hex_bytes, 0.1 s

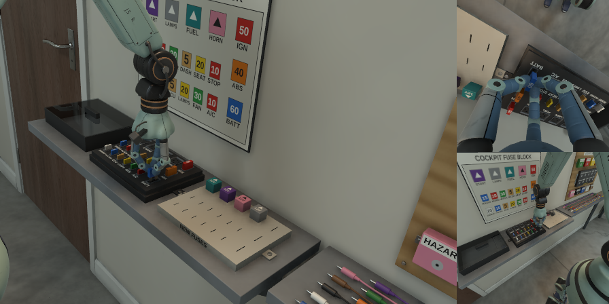R -130 486 864, 0 100 0, -70 0 71, 3, tips 0 -12 145, 5 6 144, -4 6 143. Base. Camera 552, 5 44 90, 99 -11 0

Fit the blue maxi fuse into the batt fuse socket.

800800813800800800B72800800800800800800800800800800800800
